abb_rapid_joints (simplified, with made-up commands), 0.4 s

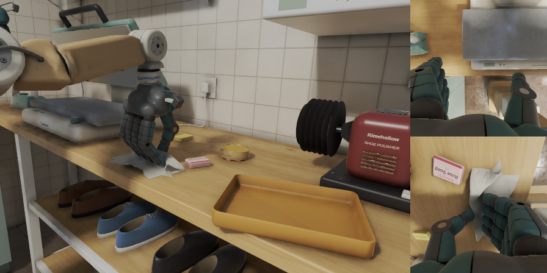R joints 20 21 85 -157 97 8, 536 -334 896, 11 4 -99, -99 6 -11, 17, tips 0 -23 180, 43 20 184, 14 20 184, -14 20 184, -43 20 184. L joints 2 77 129 65 -81 129, 441 408 1134, 41 0 -91, 0 -100 0, 156, tips 0 97 180, 43 -93 183, 14 -93 183, -14 -93 183, -43 -93 183. Torso joints 667. Camera 68 -901 1115, 74 63 -24, 65 -76 3
T_ROB_R: MoveAbsJ [20.1,20.6,84.6,-157.2,97.2,7.9], v10, fine, tool0;
T_ROB_R: g_MoveTo 16.5;
T_ROB_R: Set_thumb [0.0,-22.5,180.0];
T_ROB_R: Set_index [42.7,19.8,183.5];
T_ROB_R: Set_middle [14.2,19.8,183.5];
T_ROB_R: Set_ring [-14.2,19.8,183.5];
T_ROB_R: Set_little [-42.7,19.8,183.5];
T_ROB_L: MoveAbsJ [1.7,76.8,129.2,65.5,-80.5,129.0], v10, fine, tool0;
T_ROB_L: g_MoveTo 156.4;
T_ROB_L: Set_thumb [0.0,96.6,180.2];
T_ROB_L: Set_index [42.7,-93.4,183.4];
T_ROB_L: Set_middle [14.2,-93.4,183.4];
T_ROB_L: Set_ring [-14.2,-93.4,183.4];
T_ROB_L: Set_little [-42.7,-93.4,183.4];
Set_torso [667.0];

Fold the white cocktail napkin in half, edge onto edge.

T_ROB_R: MoveAbsJ [23.6,21.3,82.0,-156.2,97.8,7.4], v80, fine, tool0;
T_ROB_R: g_MoveTo 39.7;
T_ROB_R: Set_thumb [0.0,-34.6,180.3];
T_ROB_R: Set_index [42.7,31.5,183.6];
T_ROB_R: Set_middle [14.2,31.5,183.6];
T_ROB_R: Set_ring [-14.2,31.5,183.6];
T_ROB_R: Set_little [-42.7,31.5,183.6];
T_ROB_L: MoveAbsJ [1.6,76.9,129.2,65.5,-80.4,129.1], v10, fine, tool0;
